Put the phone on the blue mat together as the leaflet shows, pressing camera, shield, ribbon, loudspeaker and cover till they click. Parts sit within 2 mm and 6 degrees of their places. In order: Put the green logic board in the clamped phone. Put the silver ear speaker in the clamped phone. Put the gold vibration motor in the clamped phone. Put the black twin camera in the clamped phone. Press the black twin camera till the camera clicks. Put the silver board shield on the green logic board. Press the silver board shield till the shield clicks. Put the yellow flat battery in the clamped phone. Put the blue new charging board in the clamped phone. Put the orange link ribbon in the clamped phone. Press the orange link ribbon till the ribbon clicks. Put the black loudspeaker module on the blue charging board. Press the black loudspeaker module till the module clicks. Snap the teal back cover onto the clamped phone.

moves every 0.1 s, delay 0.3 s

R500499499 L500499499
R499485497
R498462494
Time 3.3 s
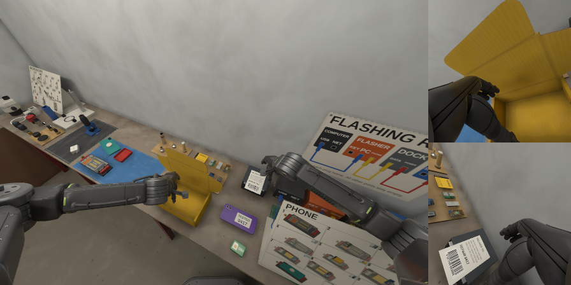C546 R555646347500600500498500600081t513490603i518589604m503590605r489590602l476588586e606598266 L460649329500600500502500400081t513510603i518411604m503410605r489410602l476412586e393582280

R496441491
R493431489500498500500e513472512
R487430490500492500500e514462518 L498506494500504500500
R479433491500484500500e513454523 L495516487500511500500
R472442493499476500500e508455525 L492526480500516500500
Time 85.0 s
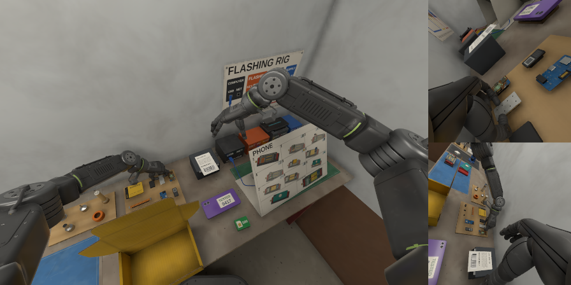C546 R511590344500600500401500515081t513490603i518589604m503590605r489590602l476588586e592564300 L435670353500600500410500456009t514476591i515447592m505463555r492466550l482466545e400587283

L481449482500489500500e460461477
L464455467500480500500
L451468454500471500500
L444478447500467499500
L441486445499466499500
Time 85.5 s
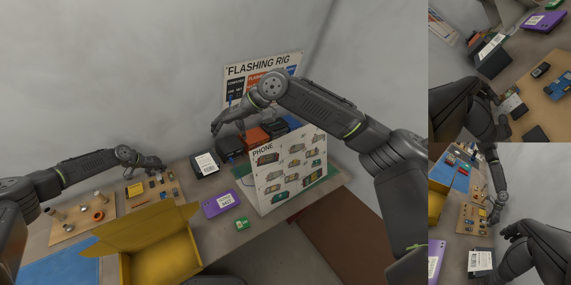C546 R511590344500600500401500515081t513490603i518589604m503590605r489590602l476588586e592564299 L433657352500600501412500453009t514477591i515447592m505462554r492465548l482465544e392578280

L441488445499466499500
L441490445499465499500
L442489445500465499500
L442490445500465500500
L442490445499465500500
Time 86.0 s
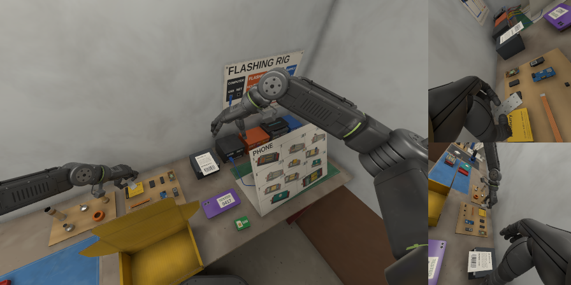C546 R511589344500600500401500515081t513490603i518589604m503590605r489590602l476588586e593564300 L411648332499600501441500419009t514477591i515447592m505462554r492465548l482465544e374563255

L442491444499465500500
Re498500501 L443493443499465500500e505485443
L444495442500466500500e508492442
L445498441500466500500
L446501440500466500500
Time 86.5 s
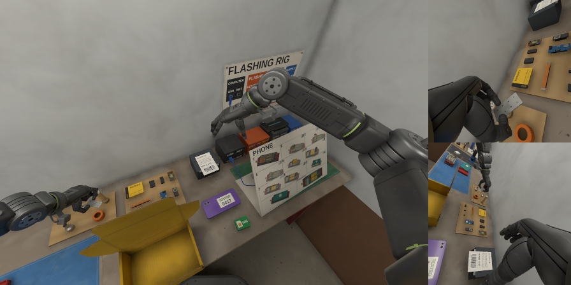C546 R511590344500600500401500515081t513490603i518589604m503590605r489590602l476588586e593564300 L386644309500600500489500401009t514477591i515447592m505462554r492465548l482465544e370553229

L447502439500465500500
L447502439500465500500
L448502438500466501500
L449503437499465501500
L452504435499465501500
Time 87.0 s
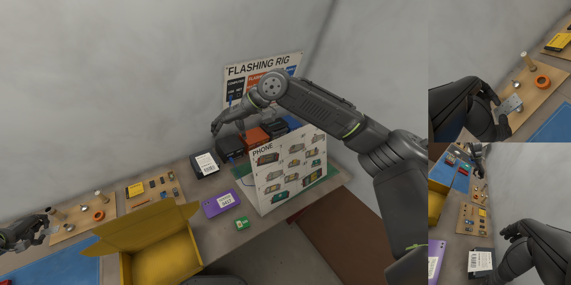C546 R511590344500600500401500515081t513490603i518589604m503590605r489590602l476588586e592564300 L362643285500600500538500407009t514477591i515447592m505462554r492465548l482465544e375552205

L456504433500463500500
L461506430500462500500
L466507428500462501500e524517470
L470508427499462501500e523518474
L472508426499462501500
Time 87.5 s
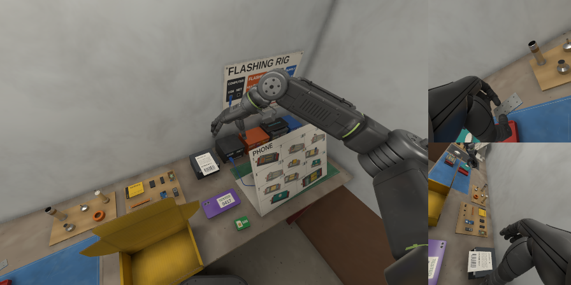C546 R511590344500600500401500515081t513490603i518589604m503590605r489590602l476588586e592564300 L339645255501600500582500442009t514477591i515447592m505462554r492465548l482465544e385555188

L473508427499461500500e511508489
L473509427500461501500e507506494
L473510428500461501500
L473516429499462501500
L476523434499465500500
